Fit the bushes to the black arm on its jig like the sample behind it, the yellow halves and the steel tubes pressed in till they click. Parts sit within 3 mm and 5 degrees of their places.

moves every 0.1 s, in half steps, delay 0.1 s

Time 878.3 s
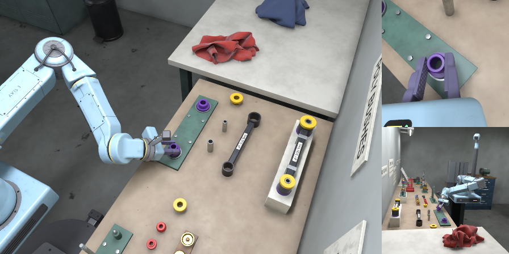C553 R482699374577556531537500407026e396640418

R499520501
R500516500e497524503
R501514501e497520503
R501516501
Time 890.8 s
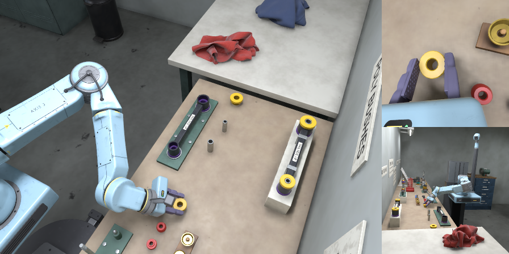C553 R487705326579561497497500400039e422649401

R500500500500500500490
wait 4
R500480500
R499460507500498500500
R497454540501488501500e478454518
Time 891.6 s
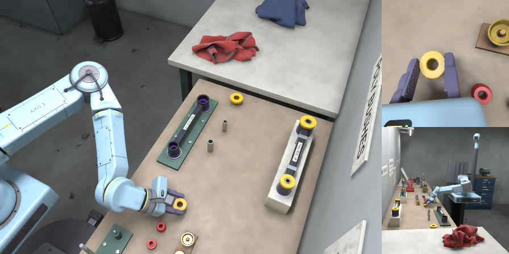C553 R487704326579561497497500400039e422648401

R495456575500480500500e457456534
R493460598500476500500e442460542
R492466605500474500500e437462541
R492472608500474500500e437466535
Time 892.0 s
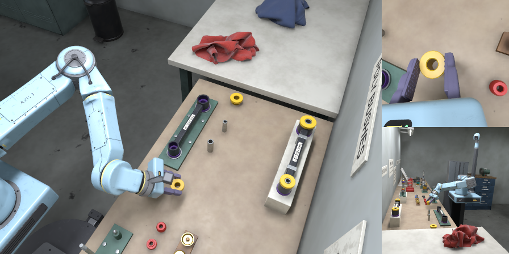C553 R486694339579561507509500400039e414638407

R492470608500474500500e437464532
R492476602500476500500e441470528
R493482595500476500500e449482524
R494498570500482500500
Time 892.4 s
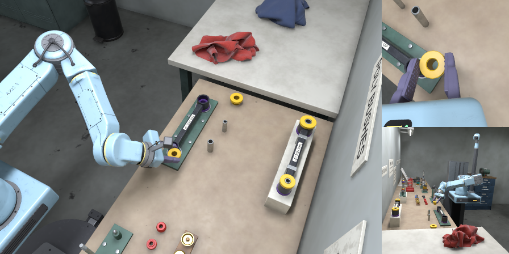C553 R484688362576561522528499404039e400631414

R497508543501488501500
R498510520503494500500
hold
hold
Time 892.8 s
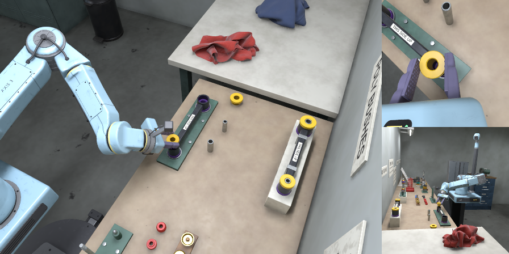C553 R483689373573561530537500407039e396631417

hold
hold
R499508499
R499518499
R499520499
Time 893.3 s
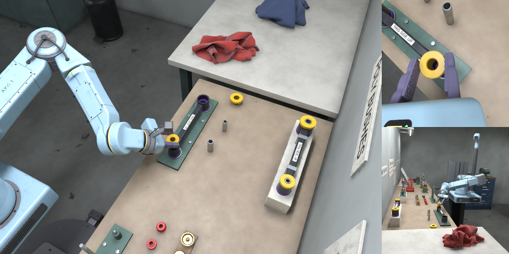C553 R483689373573561530537500407039e396632417

R500520500
R500522500
R501526499
R501524499499500499500
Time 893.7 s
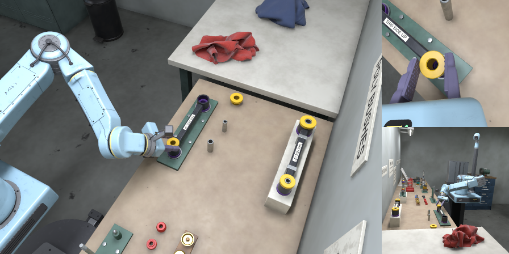C553 R483694373573561530537500407039e397636417

R501522501
R501524501
hold
hold
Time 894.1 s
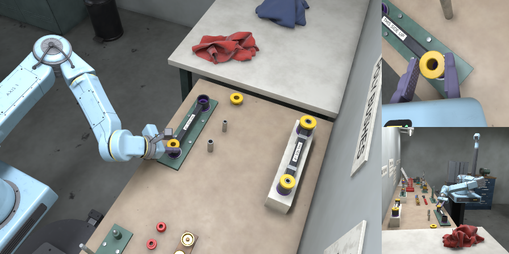C553 R483696373575559531537501407039e397638417

hold
R500514500
R500508500
R500504500e497502500
R500502500495500503512e497502500
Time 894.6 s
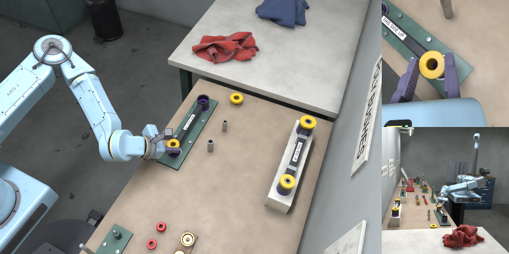C553 R483696373574560531537501407039e397638417

R500502500496500502500e496502502
R500500500e496504502
hold
hold
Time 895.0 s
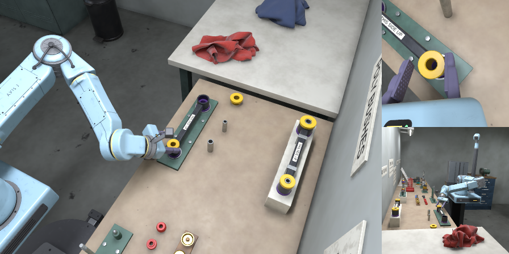C553 R483696373574561530538500407051e396638417

hold
hold
R501482499
R506466500
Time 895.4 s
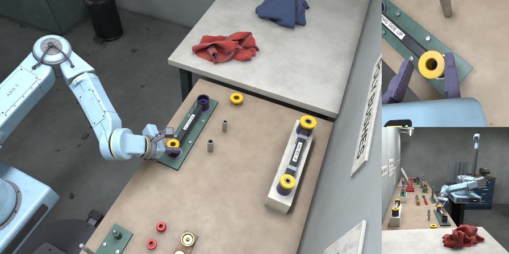C553 R483696373573561529538499407051e396638417

R525462520500498500500
R548472545500496500510
R565486563501494499500e504496498
R571498571501494499500e514516496
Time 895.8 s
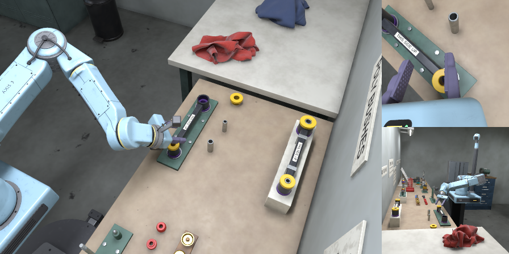C553 R490689379573561531539500408055e396632416

R574504573500494500500e518516495
R575504575501494499500e524518491
R572506572501494499500e530518487
R573508575501494499500e532520485
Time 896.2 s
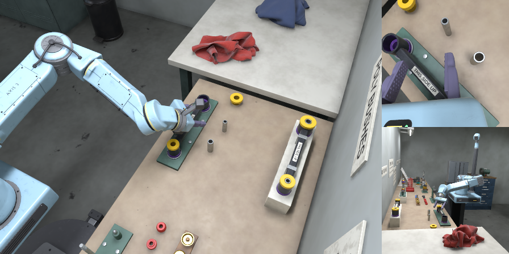C553 R506689395572560534543500410061e400634415

R574506573501494499500e538520481
R572506572500494500500e541520478
R575506575501494499500
R574508573501494499500
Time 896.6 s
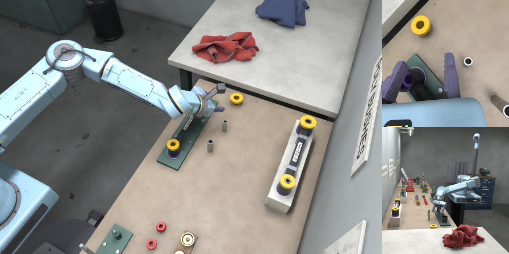C553 R522690411571560538547500412061e408638411

R569510569501492499500
R562514560e554534460
R544520541501496499500e539534468
R526522525e527530479
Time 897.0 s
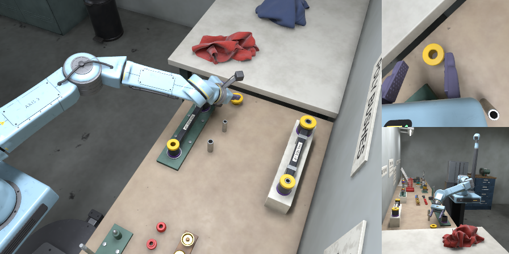C553 R536693425570559541551500414061e419643403

R510514509500498500500
hold
hold
hold
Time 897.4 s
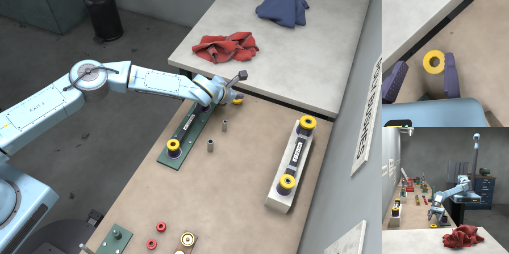C553 R538695427569559542552500414061e423647400

R504516504
R510530506
R513540506
R510540506
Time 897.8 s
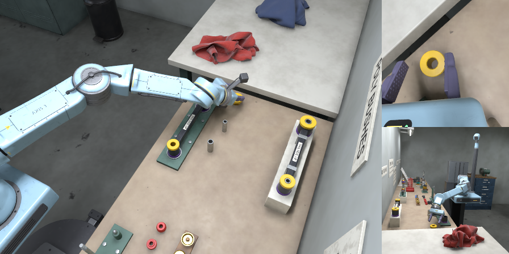C553 R539699428569559542552500414061e425649399

R503534505
R500524506501500499494
R496512504
R497506503
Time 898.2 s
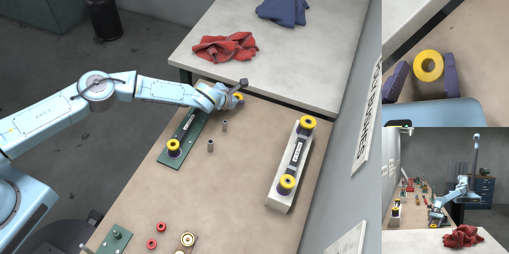C553 R540706429570558542552500414055e427654397

hold
hold
R500500500500500500460
R500500500500500500460
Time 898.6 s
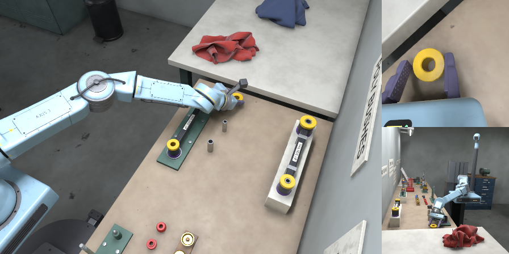C553 R540706429570558542552500414053e426655397

R500500500500500500460
R500500500500500500490
R500500500500500500490
R500500500500500500490
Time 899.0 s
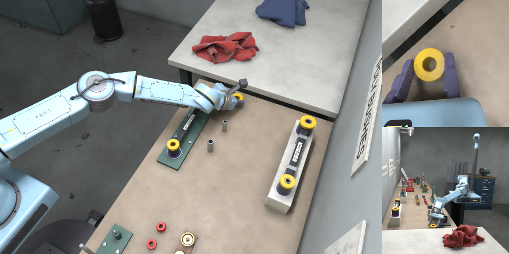C553 R540706429570558542552500414046e426655397

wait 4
R500480500
R496458499e492476512
R471442493500498500500e467458535
R443442489499496501500e444444552
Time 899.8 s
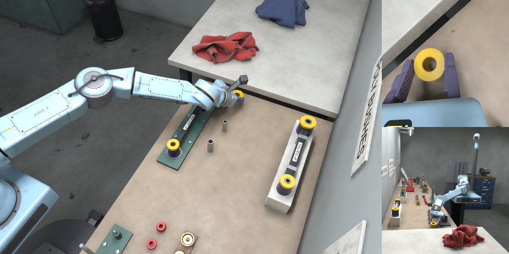C553 R539700429569558542552500415046e425652398

R421448484499496501500e430444558
R411462480500496500500e421450556
R408472477500496500500e422460549
R409482479e426468541
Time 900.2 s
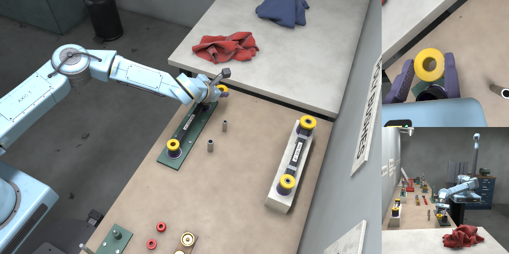C553 R522690425568558544555500416046e411641409

R431494484499498501500e445482529
R460506491
R483512495500498500500
R493506499
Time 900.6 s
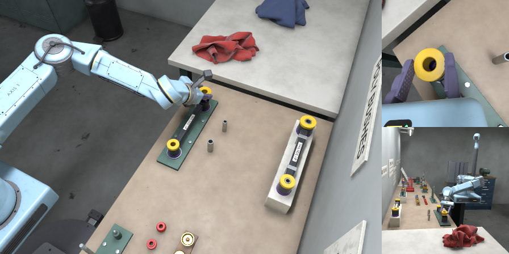C553 R509689422567559545556500417046e399636416

hold
hold
R499508499
R499516499
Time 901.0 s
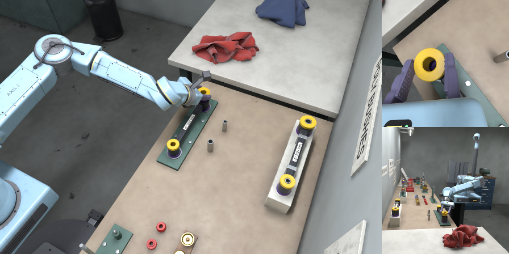C553 R509689422567558546557500417046e398637416

R499518499
R501514499
R501518499
R500524500
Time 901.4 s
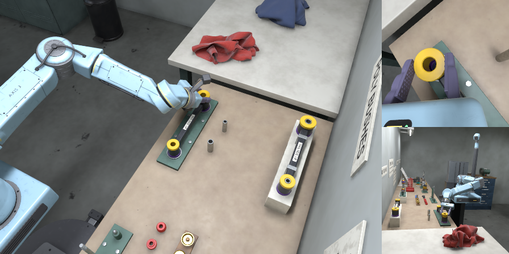C553 R509693422567558546556500417046e399639416

R500524500
R500520500
R500524500
R503528500e503522500
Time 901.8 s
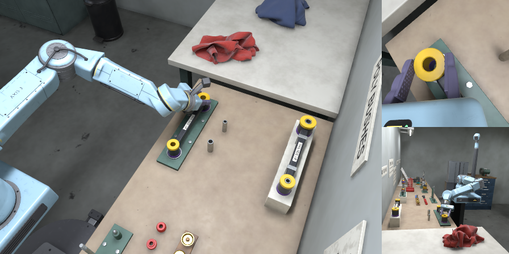C553 R509696422567557546556501417046e399642416

Re503522500
hold
hold
R503524500
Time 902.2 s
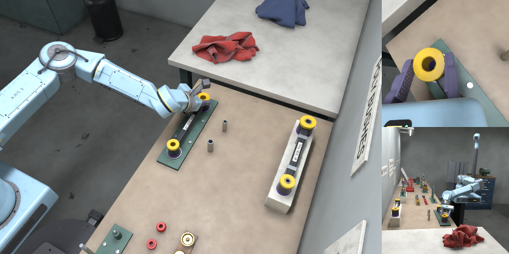C553 R509697422567557547556502417046e399643416

hold
R500518500
R500512500
R500506500
R500504500496500502512
hold
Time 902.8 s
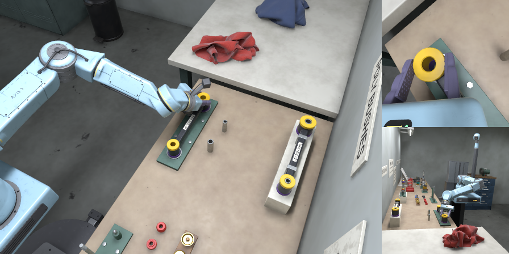C553 R509697422567558547556501417046e399642416

R500502500497500500500
hold
hold
hold
R501484499
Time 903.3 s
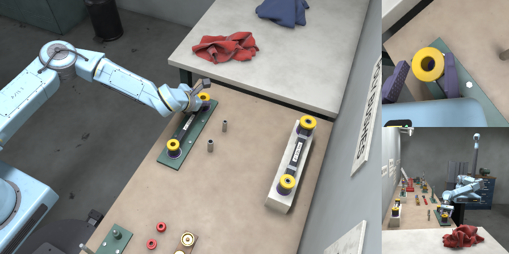C553 R509697422567559546556500417058e399642416

R505470494
R515460474500506500500
R525462453500512500471e518480489
R537472434501514499500
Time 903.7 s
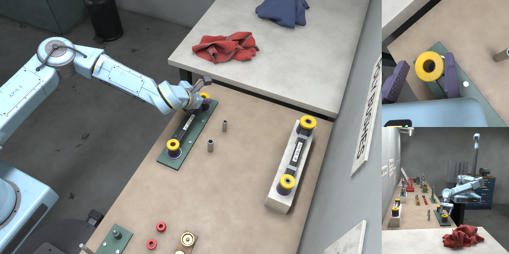C553 R510692419568559545555500416058e400638416

R542486422500516497500
R542498422499516499500
R537504431500514500500
R528512450501510499500e527516484
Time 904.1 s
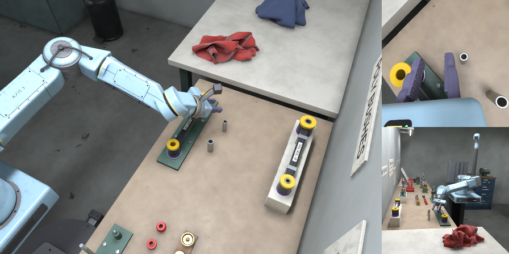C553 R519688404573558537545499411029e407636411

R514518472501506499500e514524493
R504512493500504500500
hold
hold
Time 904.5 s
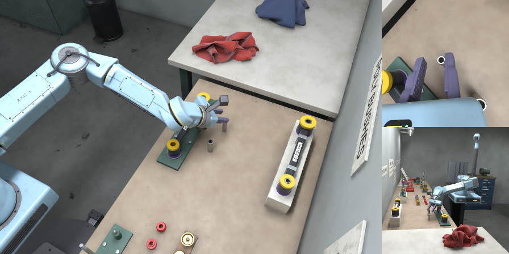C553 R523690397575557533540500408029e411639409

hold
R506512502
R512522508
R512532508
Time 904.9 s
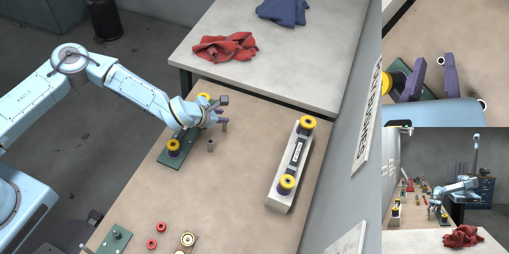C553 R523691397575557532540500408029e411640409

R506534505
R502528504
R500520503500500500493
R499510504
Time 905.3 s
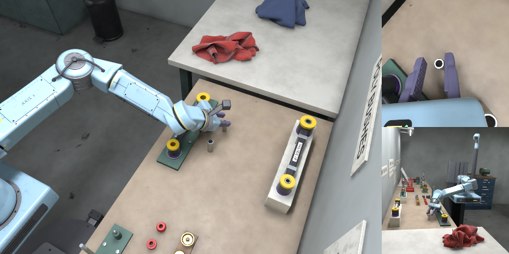C553 R525698399575558532540500408029e413644408

R499504504
hold
R499500501
R500500500500500500477
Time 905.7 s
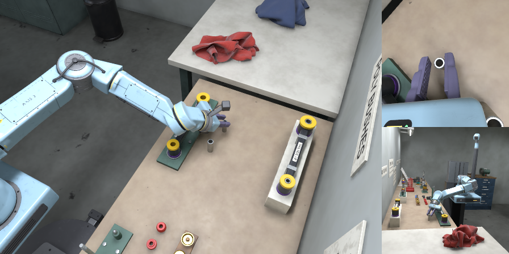C553 R525699399575558532540500408022e413645409

hold
R500500500
hold
hold
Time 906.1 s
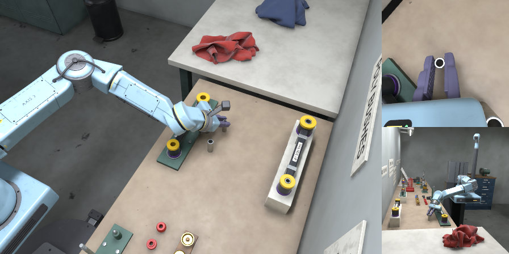C553 R525699399575558533540500408015e413645409

hold
R500484500e495496503
R496466499
R475454486
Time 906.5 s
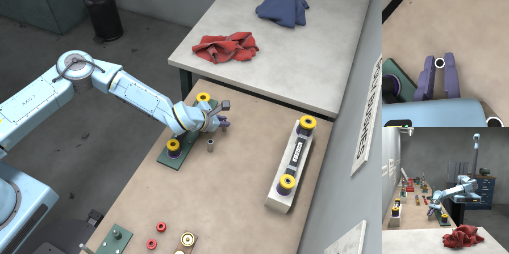C553 R525698399575558532540500408015e412645409

R450454472
R431460463
R422466458500502500500e452468524
R419470455
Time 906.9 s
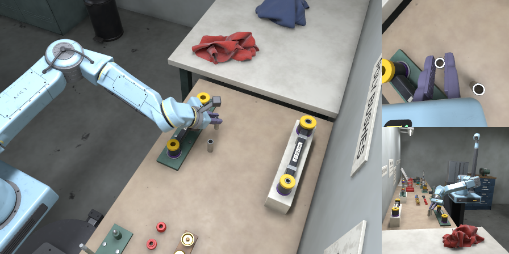C553 R515688394575557533540500408015e406636412

R418472454
R418474454500502500500
R419474455e464470511
R422478458e468476509
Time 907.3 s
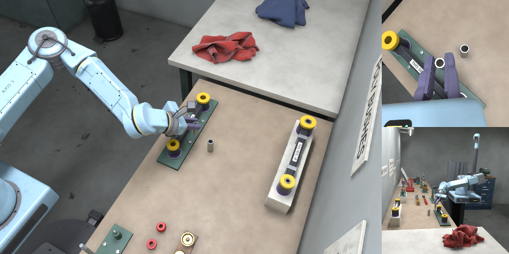C553 R498682384576557532539500408015e397629416

R432486462499502501500
R452498473
R472508483
R488508492
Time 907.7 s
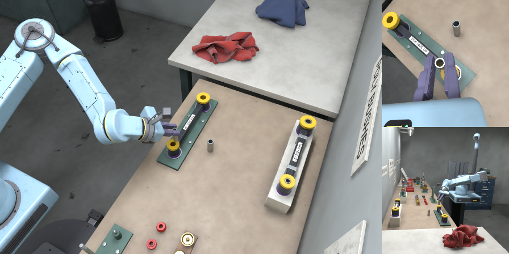C553 R483679377576557531538500407015e391624417

hold
R500500500
hold
R500502500
R500510500
